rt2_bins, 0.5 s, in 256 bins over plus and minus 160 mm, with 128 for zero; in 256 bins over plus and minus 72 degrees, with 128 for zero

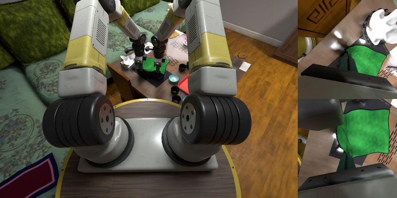R 679 -78 708, 12 -2 -99, 98 -17 12, 5. L 701 47 707, 12 -3 -99, 98 -17 12, 4. Camera -62 -1 1391, 58 -1 -82, -1 -100 0

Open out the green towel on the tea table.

0 79 136 80 130 138 128 210 79 136 80 130 138 128 243
